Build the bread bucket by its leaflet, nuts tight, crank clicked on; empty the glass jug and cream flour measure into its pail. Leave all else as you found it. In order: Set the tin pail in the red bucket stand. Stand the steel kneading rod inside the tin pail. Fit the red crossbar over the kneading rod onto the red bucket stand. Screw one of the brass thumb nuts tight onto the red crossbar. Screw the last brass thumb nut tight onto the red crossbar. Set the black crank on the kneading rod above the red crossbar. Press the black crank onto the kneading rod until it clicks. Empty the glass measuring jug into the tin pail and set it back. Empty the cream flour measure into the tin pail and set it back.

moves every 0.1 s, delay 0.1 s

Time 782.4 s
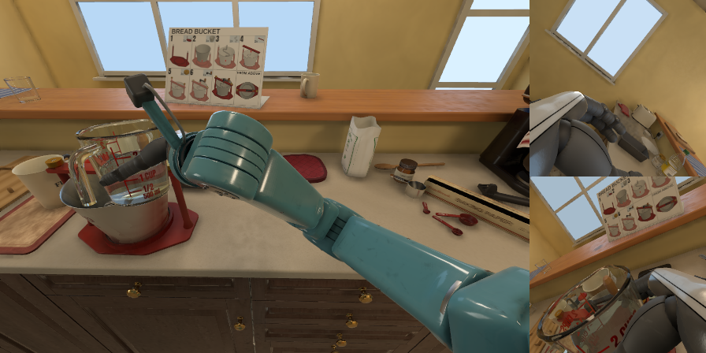C535 R444548317407537505512516598094t513493624i519604625m503599626e530579313 L351522269456515589589499545050t515486624i524421625m506421625e370552181 E473535

R459507484494501501500e472480496
R458507484493502501500e467491488
R458507484493502501500e465493483
R458506483494502501500e470485486
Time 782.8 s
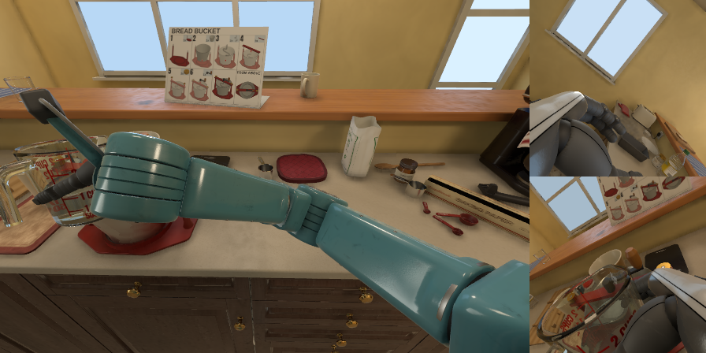C535 R426551311407536505514524596094t513493624i519604624m503599626e519571312 L351522269456515588589499545050t515486624i524421625m506421625e370552181 E473535

R458507484494501501500e474475491
R460508486493502501500e477470492
R469513494491503501500e484479493
R479516502490503502500e491489495
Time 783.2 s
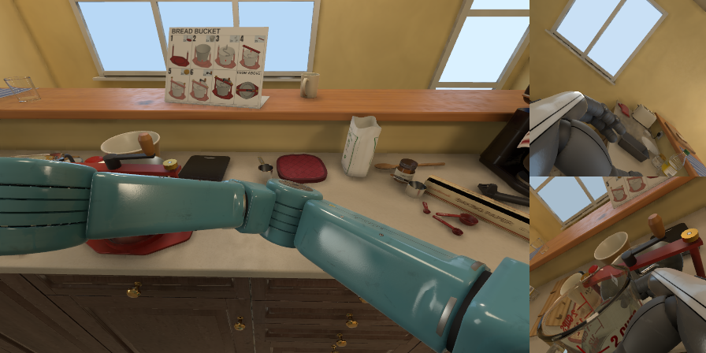C535 R407556304407535504517534592094t513493624i519604625m503599626e505560306 L351522269456515588589499545050t515486624i524421625m506421625e370552181 E473535

R490518509490503502500e500495501
R497516511491503502500e505496505
R501509508494502501500e505497505
hold
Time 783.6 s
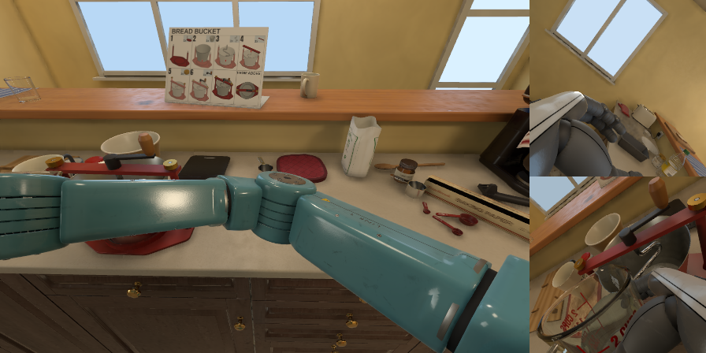C535 R402564307406533504520546586094t513493624i519604624m503599626e506559307 L351522269456515589589499545050t515486624i524421625m506421625e370552181 E473535

hold
hold
hold
Rt505543502i500474505m501481500
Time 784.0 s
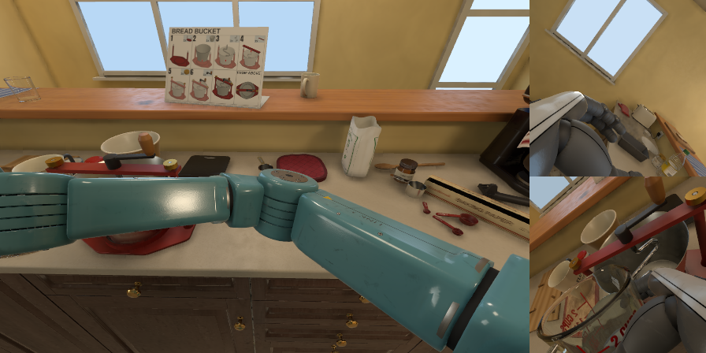C535 R402564307406533504520547586094t513493624i519604624m503599626e506559307 L351522269456515589589499545050t515486624i524421625m506421625e370552181 E473535

hold
R501498500
hold
hold
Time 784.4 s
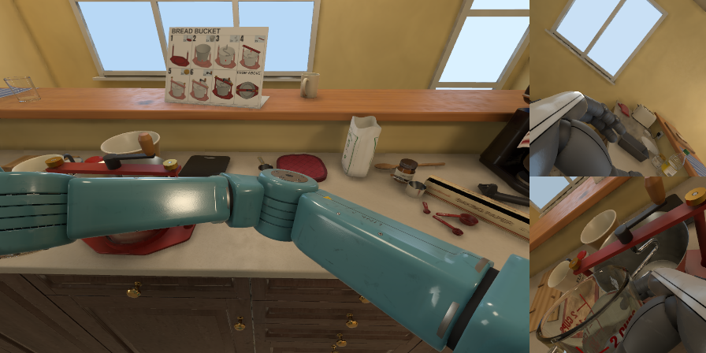C535 R402564307406534504520547586096t512491624i520606624m503598626e506559307 L351522269456515589589499545050t515486624i524421625m506421625e370552181 E473535

hold
hold
Rt507544502m502483500
hold
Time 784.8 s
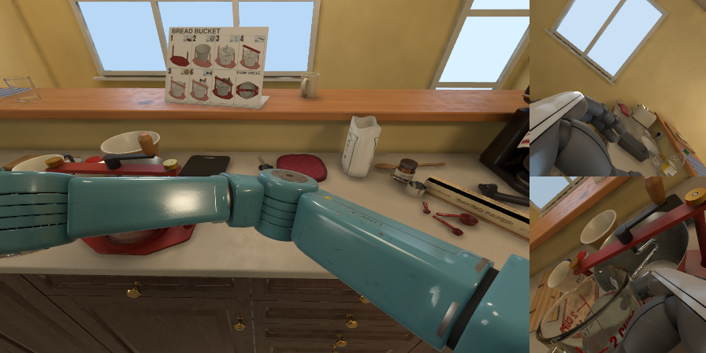C535 R402564307406534504520547586096t512491624i520606624m503598626e506559307 L351522269456515589589499545050t515486624i524421625m506421625e370552181 E473535

hold
R501498500499500500500
R502496502495501501500e502495502
R503494504491502502500e504489505
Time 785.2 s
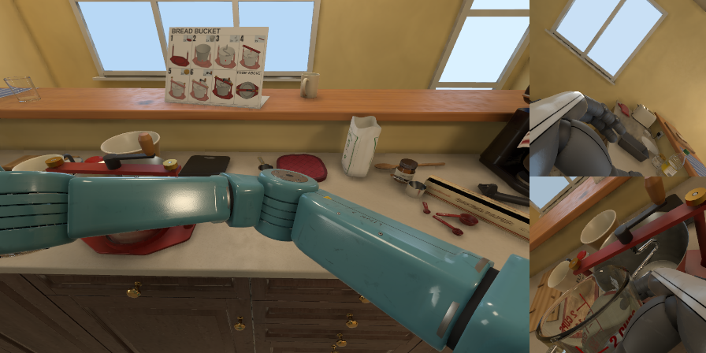C535 R403564307406534503520548585096t513491624i520606624m503598626e506558307 L351522269456515589589499545050t515486624i524421625m506421625e370552181 E473535

R504492506489503503500e505486506
R504492506487504503500e505490505
R504491505486504503500
R504492505486503503500
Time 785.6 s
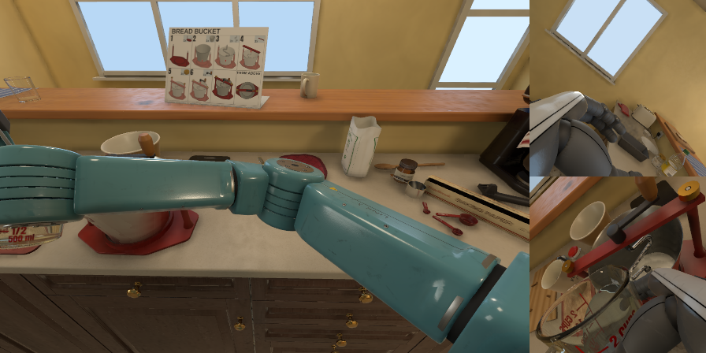C535 R404561310405530503522562575096t514491624i520606624m503598626e508555309 L351522269456515589589499545050t515486624i524421625m506421625e370552181 E473535

R503494505488502503500
R503496504490501503500e501508500
R502497502490501503500
R501497501490500502500
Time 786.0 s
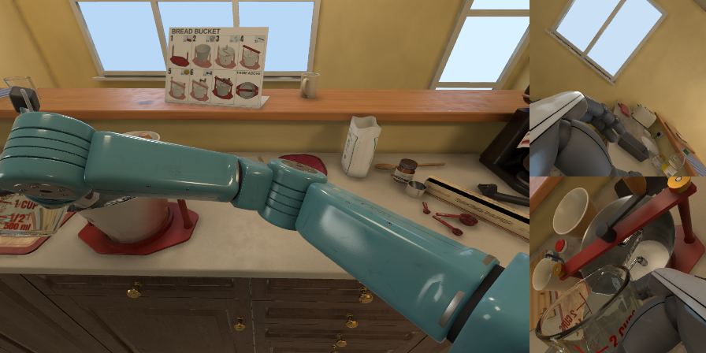C535 R405560312404527500521575563096t514492624i520606624m503598626e509558309 L351522269456515589589499545050t515486624i524421625m506421625e370552181 E473535

R501497501491500502500
R501497502491500502500
R501497502490500503500
R501497502490500503500
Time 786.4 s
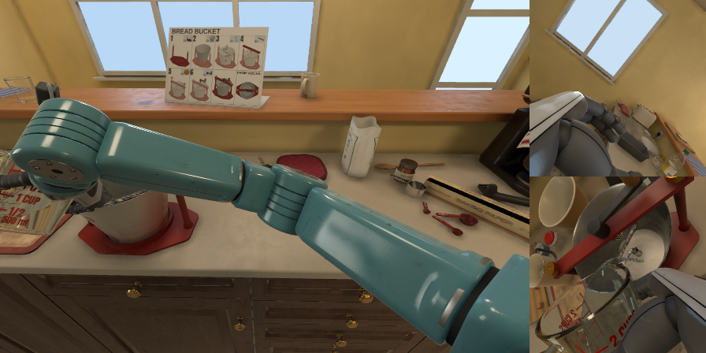C535 R405559312403524497519584552096t514492624i520606624m503598626e509559309 L351522269456515589589499545050t515486624i524421625m506421625e370552181 E473535

R501497502491500502500
R501496503491500502500
R501497503491500502500
R502497503490500503500
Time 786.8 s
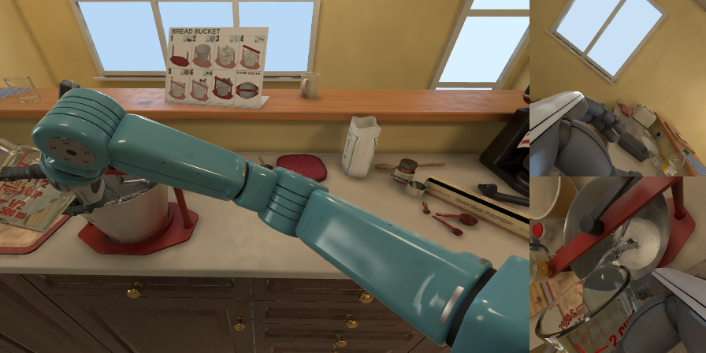C535 R405558313402520494516590540096t515492624i520606624m504598626e510561309 L351522269456515589589499545050t515486624i524421625m506421625e370552181 E473535

R502497503490500503500
R502497503490500502500
R501496504491500502500t503543502e503499502
R501497504491500502500e503498503
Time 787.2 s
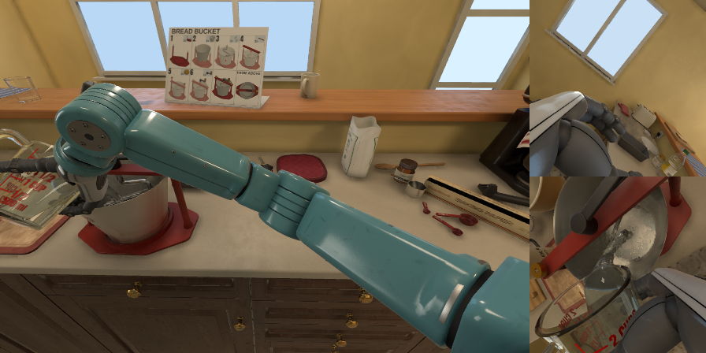C535 R406557315402516491513596526096t516491624i520606624m504598626e510562310 L351522269456515589589499545050t515486624i524421625m506421625e370552181 E473535

R501497505491500502500e504498503
R502497505490500502500e503500502
R502496505490500503500t501543502e503500502
R502497504491500503500e504501502
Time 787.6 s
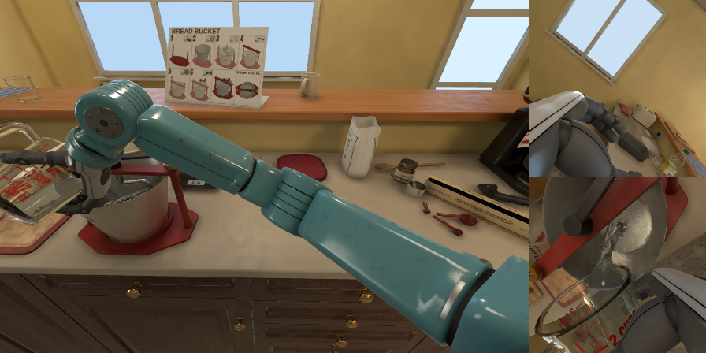C535 R406556317401511490510599513096t516491624i520606624m504598626e512562311 L351522269456515589589499545050t515486624i524421625m506421625e370552181 E473535

R501497505491500502500e504499502
R501498505490500502500e502500502
R502498506489500503500
R502498506489500503500
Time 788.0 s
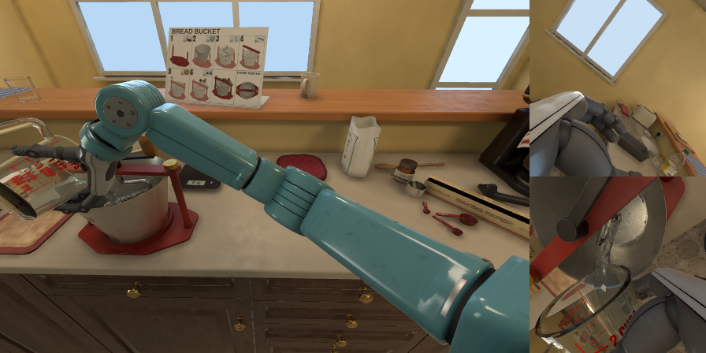C535 R406555319401507489507600500096t515491624i520606624m504598626e513561311 L351522269456515589589499545050t515486624i524421625m506421625e370552181 E473535

R502498507489500503500
R502498507489500502500
R502499507489500502500
R501498505491500502500e502499501
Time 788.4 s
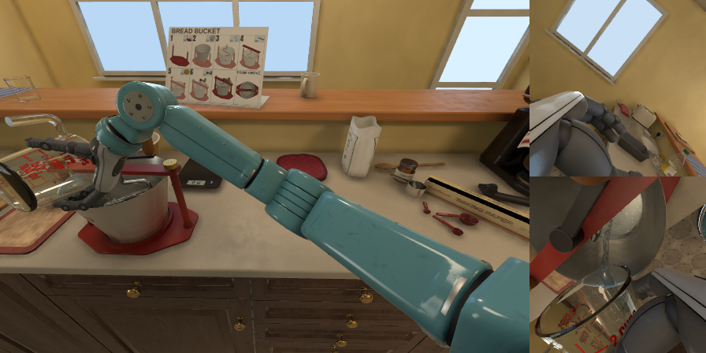C535 R407555322401501488503599484096t515491624i520606624m504598626e513563311 L351522269456515589589499545050t515486624i524421625m506421625e370552181 E473535

R501499503494500502500e503498502
R501498501498500501500
Rt500543502i500471505
hold
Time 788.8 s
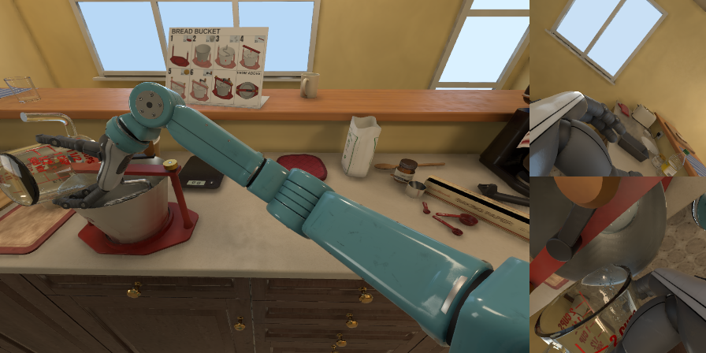C535 R407555323401498488501597475096t515491624i520606624m504598626e514563312 L351522269456515589589499545050t515486624i524421625m506421625e370552181 E473535

hold
hold
hold
hold
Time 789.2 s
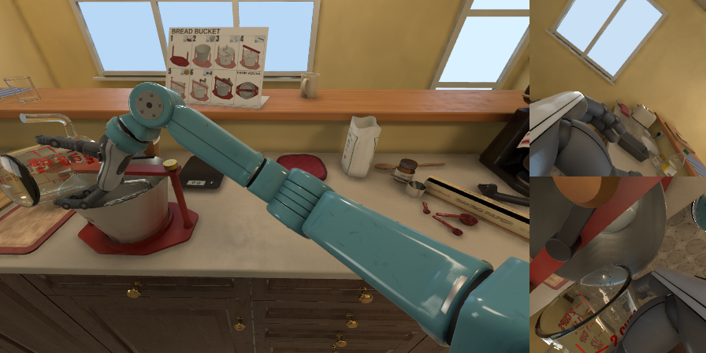C535 R407555323401498488501597475095t515492624i521604625m504599626e514563312 L351522269456515589589499545050t515486624i524421625m506421625e370552181 E473535

hold
hold
Rm500482500
hold
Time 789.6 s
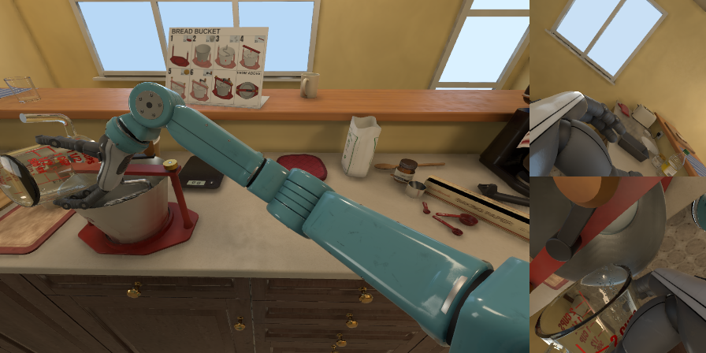C535 R407555323401498488501597475094t515492624i521604625m504599626e514563312 L351522269456515589589499545050t515486624i524421625m506421625e370552181 E473535

hold
hold
hold
hold
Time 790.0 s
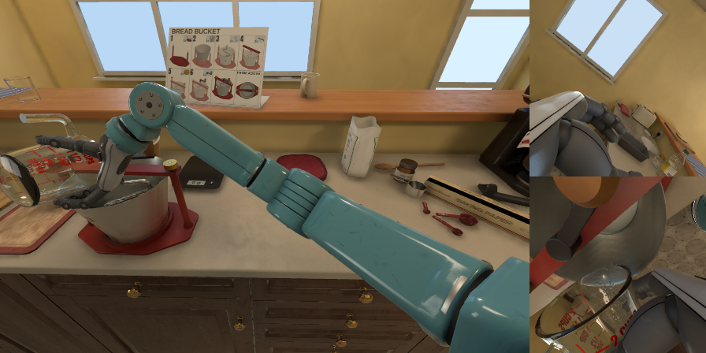C535 R407555323401498488501597475094t515492624i521604625m504599627e514563312 L351522269456515589589499545050t515486624i524421625m506421625e370552181 E473535

hold
hold
hold
hold
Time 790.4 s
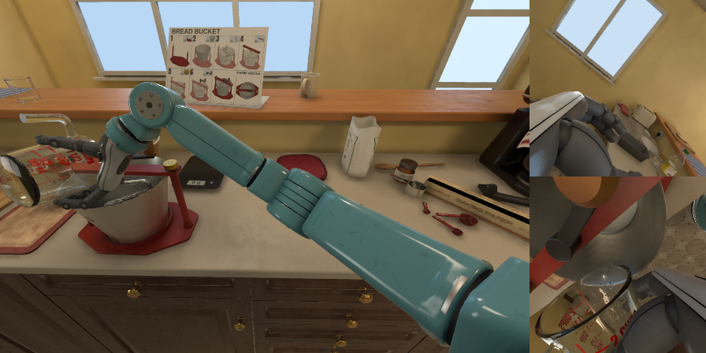C535 R407555323401498488501597475094t515492624i521604625m504599627e514563312 L351522269456515589589499545050t515486624i524421625m506421625e370552181 E473535

hold
hold
hold
R499499496505499499500
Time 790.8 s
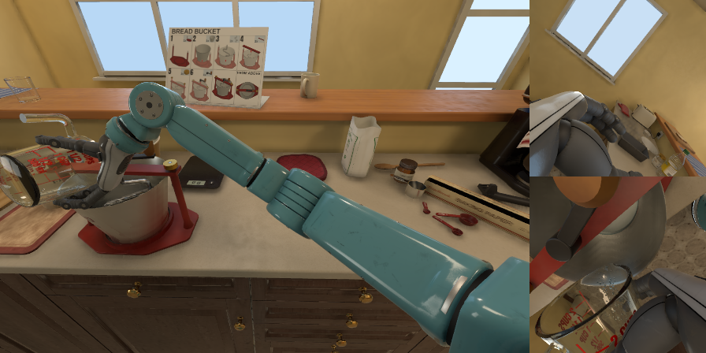C535 R407555323401498488501597475094t515492624i521604625m504599627e514563312 L351522269456515589589499545050t515486624i524421625m506421625e370552181 E473535

R498500492510498498500
R497500486517498497500
R497501484523498496500
R497501483527498495500
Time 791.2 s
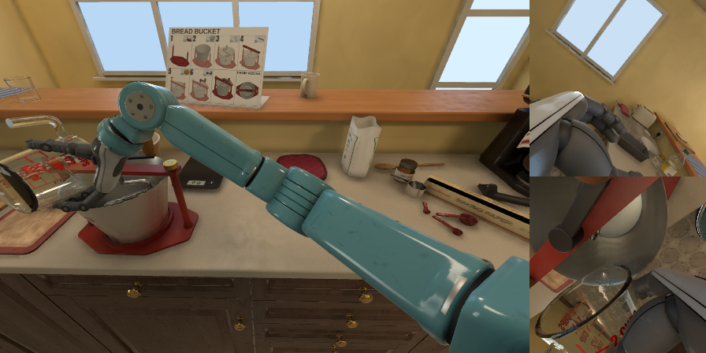C535 R407555320401503486504599489094t514492624i521604625m504599627e513562312 L351522269456515589589499545050t515486624i524421625m506421625e370552181 E473535

R497503484529499494500
R497504486529500493500
R497504488529500493500
R498504490529500493500
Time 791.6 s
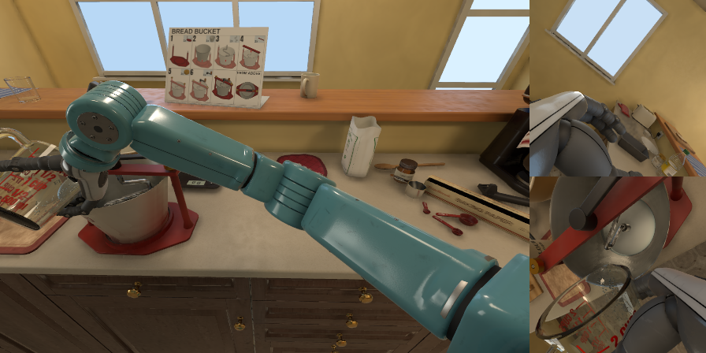C535 R405558313402519489514593534094t513492624i521604625m504599627e511556311 L351522269456515589589499545050t515486624i524421625m506421625e370552181 E473535

R499504491530500494500t504541502i499474504m500481499
R498505490530500494500
R498507488529500494500
R497504485528498494500
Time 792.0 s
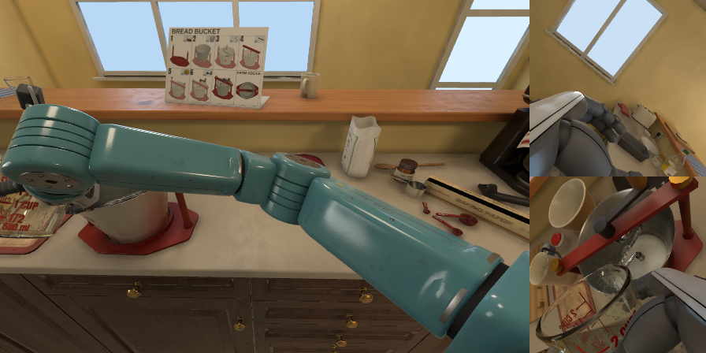C535 R404560310404529499521572566094t513492624i521603625m504599626e509553310 L351522269456515589589499545050t515486624i524421625m506421625e370552181 E473535

R499498483527496495500
R512488485523494498500e506485505
R529483491517492499500e522493516
R545488500511494499500e532513521
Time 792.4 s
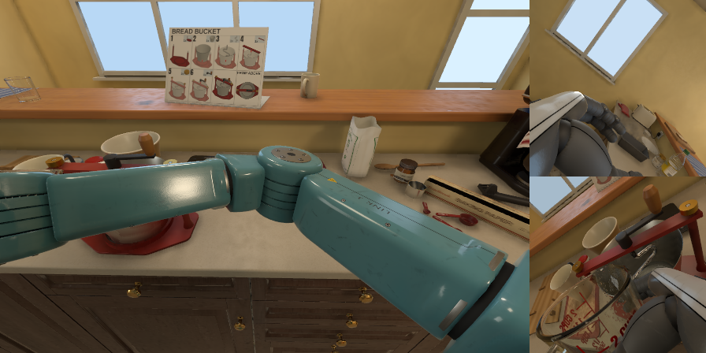C535 R405560304406535506521540589094t513492624i520603625m503599626e507549309 L351522269456515589589499545050t515486624i524421625m506421625e371552181 E473535

R553497506507496499500e538529520
R556502509506498499500e544526520
R557502509506498499500e546522517
R554502510506498499500e546521513
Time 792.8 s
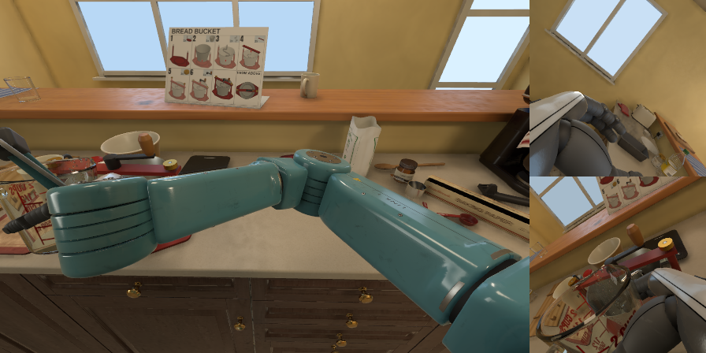C535 R426558305407535505515527595094t513492624i520603625m503599626e522556317 L351522269456515589590499545050t515486624i524421625m506421625e370552181 E473535

R548503514506498499500t505542502e548514511
R536503522506498499500e547510508
R525502531506498499500e543514503
R523502539506498499500
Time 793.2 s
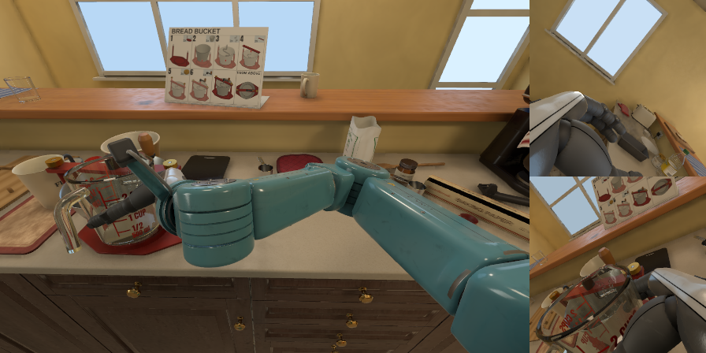C535 R445559310407536505512517598094t514492624i520603625m503599626e541562322 L351522269456515589590499544050t515486624i524421625m506421625e370552181 E473535

R528503543506498499500
R540502547506498500500e565498494
R548502547506499500500e572494489
R549501539505499500500e566491484
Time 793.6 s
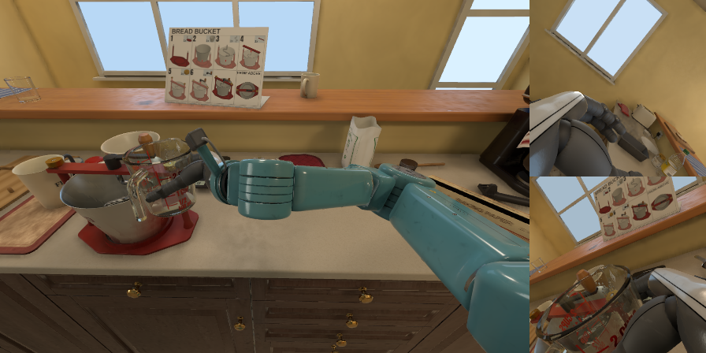C535 R460560331407537505509507599094t514492624i520603625m503599626e572565319 L351522269456515589590499545050t515486624i524421625m506421625e370552181 E473535

R544502529503499499500e556490481
R541501524502500500500e549489479
R542502522502500500500
R544503518
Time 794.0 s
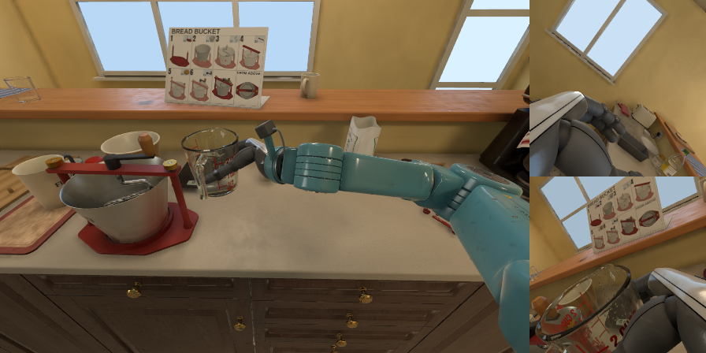C535 R476562342407537506507503600094t514492624i520603625m503599626e589562313 L351522269456514589590499545050t515486624i524421625m506421625e370552181 E473535

R545503514501500500500
R545503511501501500500
R547503510
R556506507501501500500
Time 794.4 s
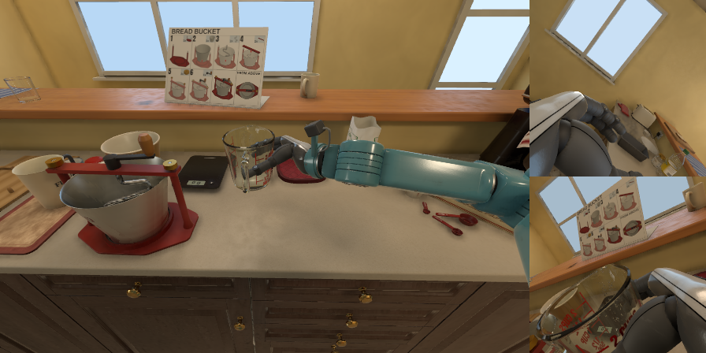C535 R497563349407537507508500600094t514492624i520603625m503599626e610553297 L351522269456515589590499545050t515486624i524421625m506421625e370552181 E473535

R565509503
R563510496500501500500e531469446
R555510492e521476452
R546510490500501500500
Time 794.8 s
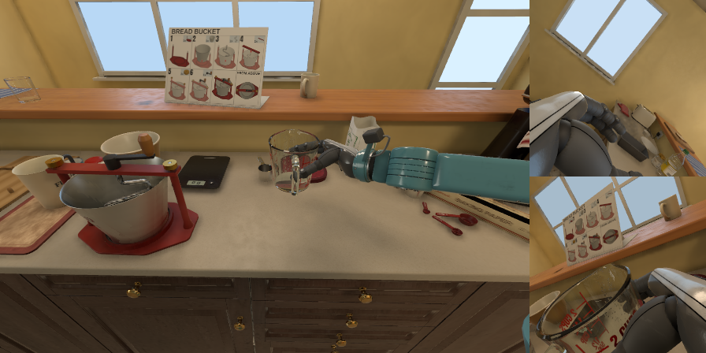C535 R519567350408537508509500600094t514492624i520603625m503599626e620543281 L351522269456514589590499545050t515486624i524421625m506421625e370552181 E473535

R540511491i500477504m501481500
R537510496500501500500
R537511505500502500500
R540511518
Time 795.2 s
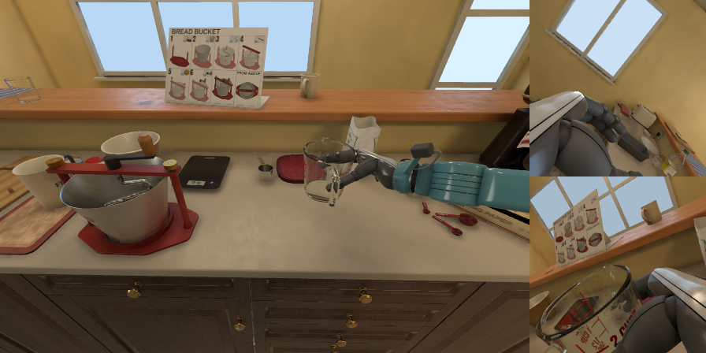C535 R537571347408537510510499599094t514492624i520603625m503599627e625538266 L351522269456515589590499545050t515486624i524421625m506421625e370552181 E473535

R543511527499501500500
R546511532499501500500
R546510532500502500500e496502515
R546510532
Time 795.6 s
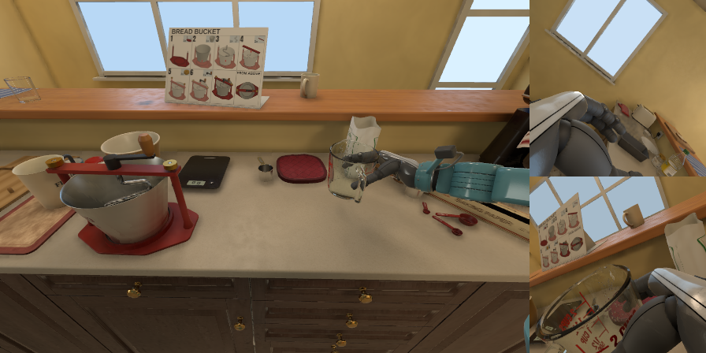C535 R557577358408537511512500599094t514492624i521603625m503599627e624535268 L351522269456515589589499545050t515486624i524421625m506421625e370552181 E473535

R545510532500502500500
R545510532500502500500
R544512531
R538519527500502500500
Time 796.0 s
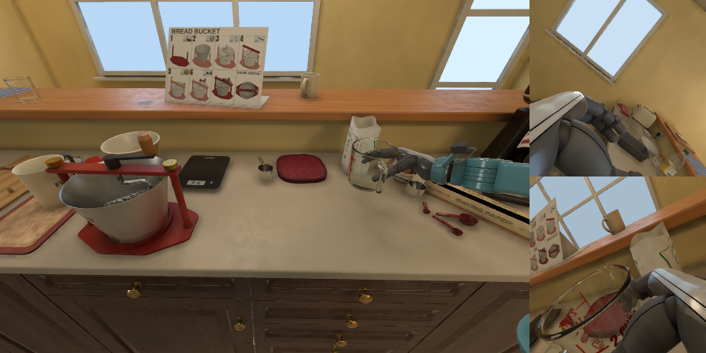C535 R574581370408537513514500599094t514492624i521603625m504599627e623538274 L351522269456515589589499545050t515486624i524421625m506421625e370552181 E473535

R529529522
R515534514
R505534507
R500526502
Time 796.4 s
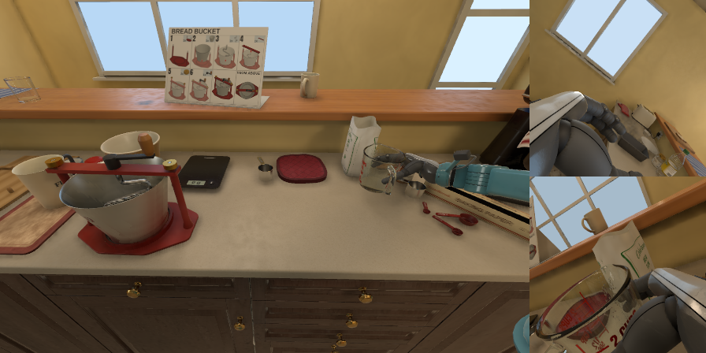C535 R586594379408537514515500599094t514492624i521603625m504599627e618549285 L351522269456515589589499545050t515486624i524421625m506421625e370552181 E473535

R500518501
R500514500
R500511500
R500506499
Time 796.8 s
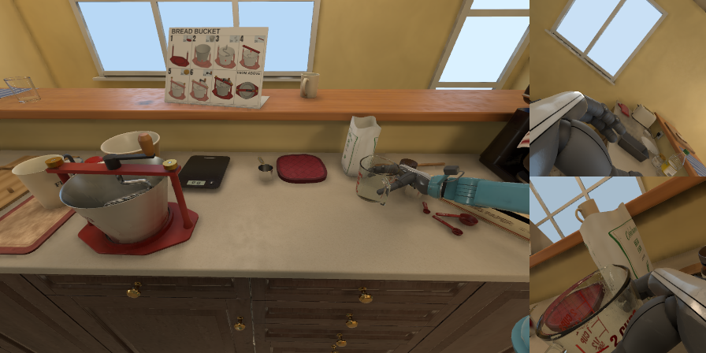C535 R586602380408537514515500599094t514492624i521603625m504599627e617552288 L351522269456515589589499545050t515486624i524421625m506421625e370552181 E473535

R500502499
hold
Rt502541502
hold
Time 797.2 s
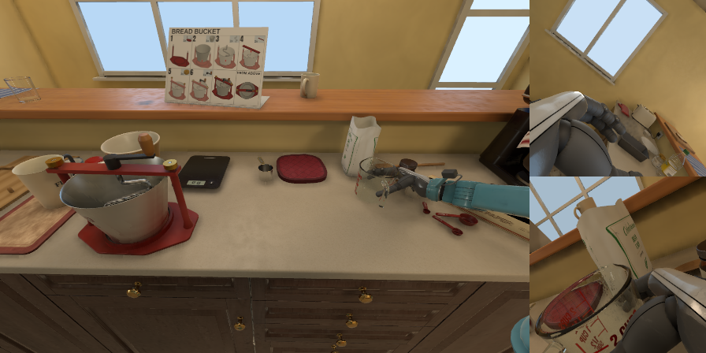C535 R587603380408537515516500599094t516492624i521603625m504599627e617553288 L351522269456515589589499545050t515486624i524421625m506421625e370552181 E473535

R499501500500500500500t500521503i500488503m500490500
R499500500t500501500i500499500m499500500
Rt500499500i500501500m500501500
Rt500499500i500501500m500502500
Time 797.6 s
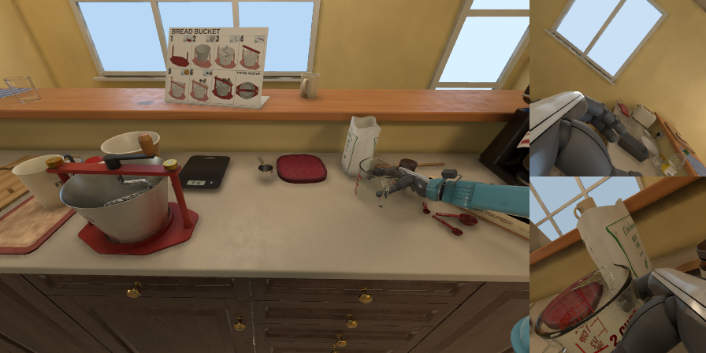C535 R586603380408537515515500599096t515490624i521605624m504599626e617553288 L351522269456515589589499545050t515486624i524421625m506421625e370552181 E473535

Rt500499500i500501500m500502500
Rt500501500i500499500m500503500
Rt500496498i500504498m500509497
Rt500493496i500505496m500510496
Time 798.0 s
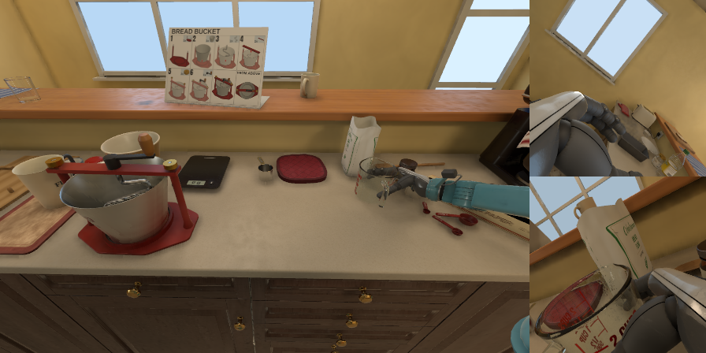C535 R586603380408537515515500599096t515486622i521609623m504602627e617553288 L351522269456515589589499545050t515486624i524421625m506421625e370552181 E473535

Rt500493495i500506495m500509496
Rt500496497i500504496
Rt501500500i500501500
Rt498502501i500499501
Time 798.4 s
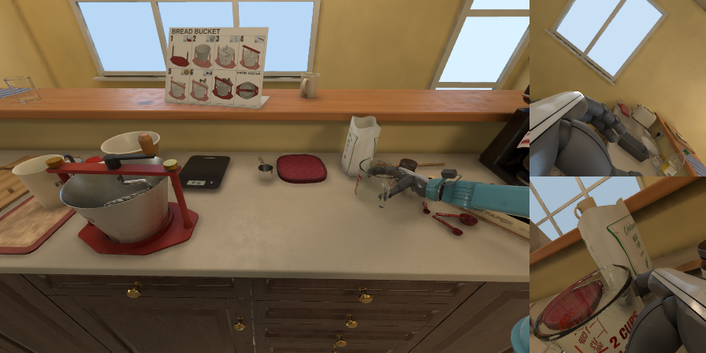C535 R586603380408537515515500599096t515479618i521614619m504612622e617553288 L351522269456515589589499545050t515486624i524421625m506421625e370552181 E473535

Rt499502501
R501500500t500501500
R507499499500498500500t501500500
R514497499500496500500
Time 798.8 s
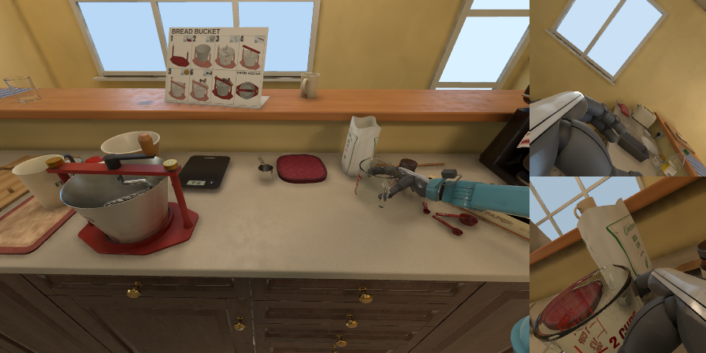C535 R587603380408537514515500599096t515482619i521612620m504613622e616553288 L351522269456515589589499545050t515486624i524421625m506421625e370552181 E473535

R517491499500495500500
R514483499500496500500
R510472499
R507462499
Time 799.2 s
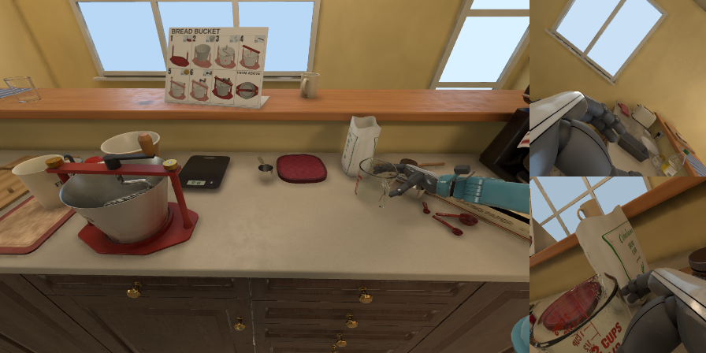C535 R593598379408537509509500600096t515482619i521612620m504613622e616552288 L351522269456515589589499545050t515486624i524421625m506421625e370552181 E473535

R506458499
R505457500
R504457499
R504457495
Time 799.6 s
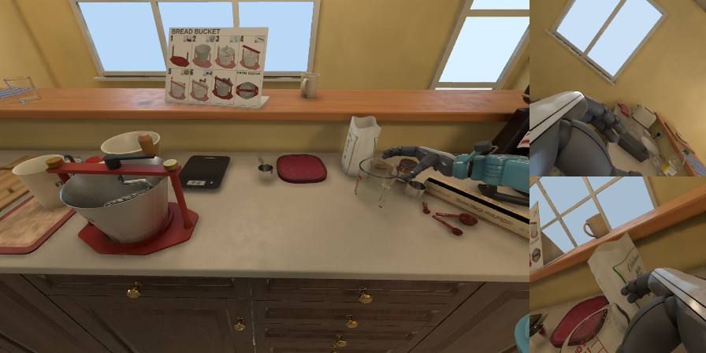C535 R595581379408537509510500600096t515482619i521612620m504613622e619546284 L351522269456515589589499545050t515486624i524421625m506421625e370552181 E473535

R503460485e510484478
R501463473500499500500
R499468463
R497472458e507464457
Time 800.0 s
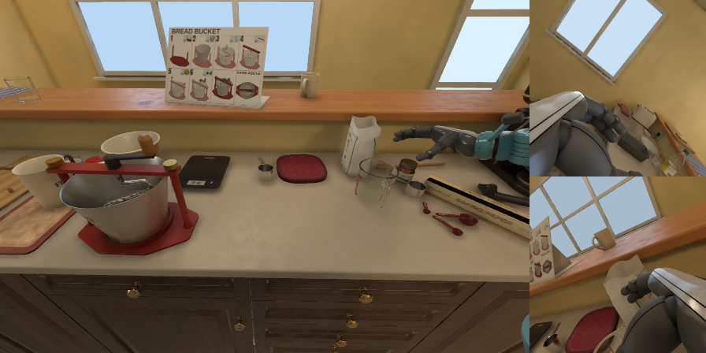C535 R596564371408537509509500600096t515482619i521612620m504613622e624537271 L351522269456515589589499545050t515486624i524421625m506421625e370552181 E473535

R497474457e501459459
R497476460e496459464
R497481468e494468473
R498487478e495480481
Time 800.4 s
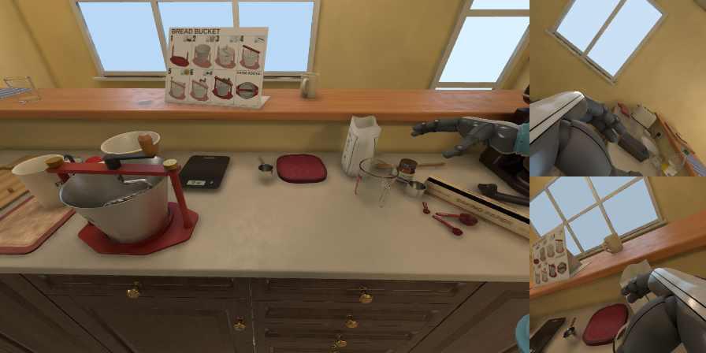C535 R594554354408538509509500600096t515482619i521612620m504613622e623521256 L351522269456514589589499545050t515486624i524421625m506421625e370552181 E473535

R499493489
hold
hold
hold
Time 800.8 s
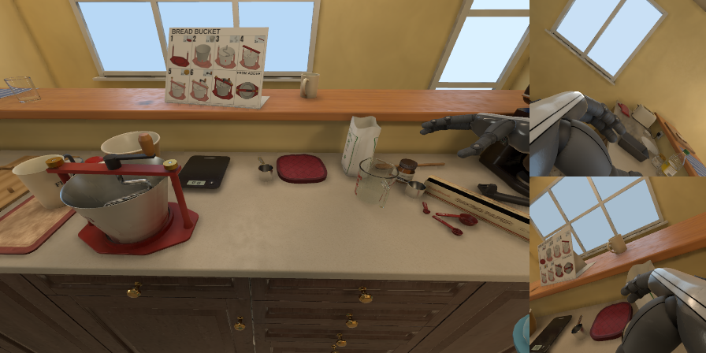C535 R594551350408537508509500600096t515482619i521612620m504613622e622519254 L351522269456515589589499545050t515486624i524421625m506421625e370552181 E473535

R500500500 B501503498
B505510490
B511521479
B517533467
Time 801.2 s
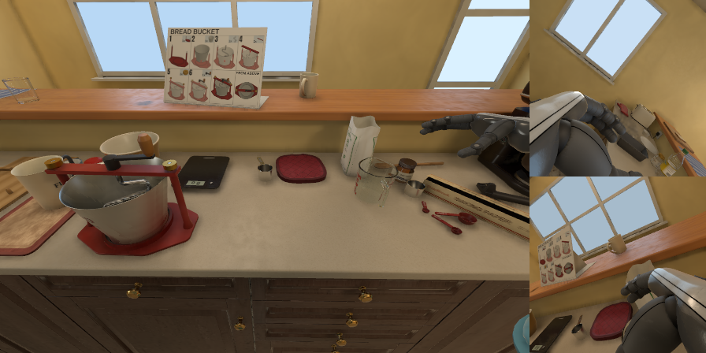C535 R594552350407537508509500600096t515482619i521612620m504613622e620519253 L351521269456514589589500545050t515486624i524421625m506421625e368552183 E473535

B522542458
B526549450
B529553446
B530555444
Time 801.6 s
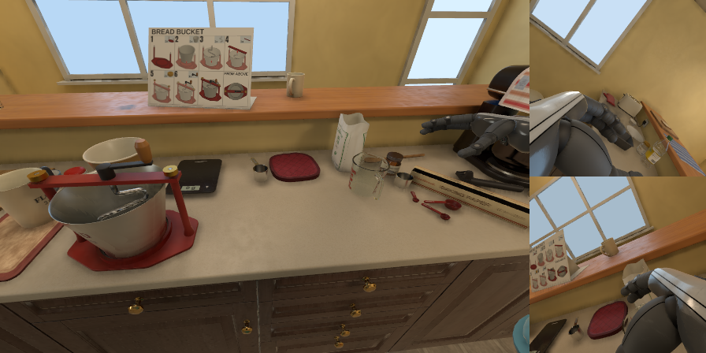C535 R594551350407537508509500600096t515482619i521612620m504613622e620519251 L351522269456515589589499545050t515486624i524421625m506421625e366552184 E473535

B530554445
B528550448
B524544455
B519536464
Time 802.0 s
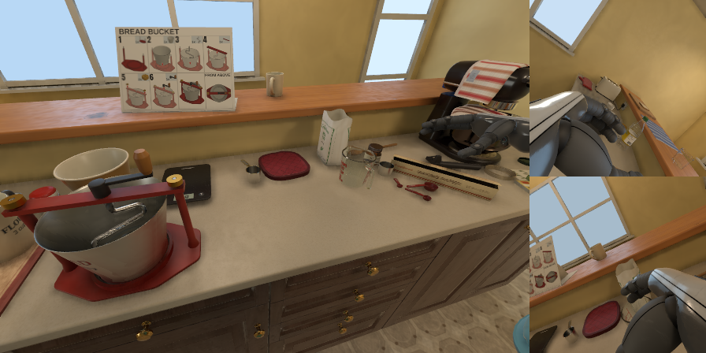C535 R594551350408537508509500600096t515482619i521612620m504613622e621519252 L351522269456515589589499545050t515486624i524421625m506421625e368552184 E473535

B513525474
B507514485
hold
hold
